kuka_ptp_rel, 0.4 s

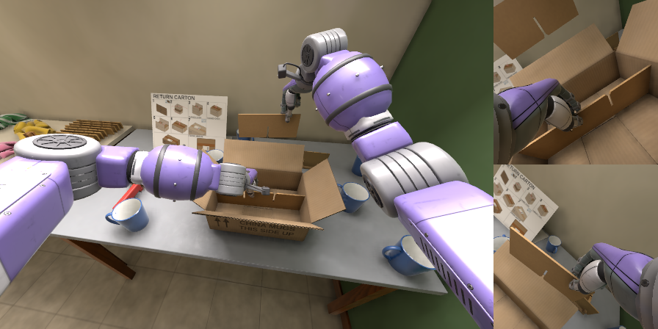R joints 99 6 -35 59 32 -87 16, 695 -55 1094, 0 0 -100, 98 21 0, 0, tips 15 40 125, 23 55 125, 6 53 125, -10 43 56. L joints 104 33 -105 106 31 -61 92, 539 41 874, 7 -11 -99, -99 6 -8, 0, tips 16 -39 124, 24 -54 125, 6 -52 125, -10 -43 56. Torso joints 445. Base. Head 7 41. Camera 164 11 1337, 75 10 -66, 13 -99 0

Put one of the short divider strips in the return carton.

R: PTP_REL {A1 -1.15, A2 1.83, A3 1.17, A4 2.51, A5 3.51, A6 -0.38, A7 -5.35}
L: PTP_REL {A1 0.01, A2 -0.08, A3 0.01, A4 0.01, A5 0.00, A6 -0.09, A7 0.03}
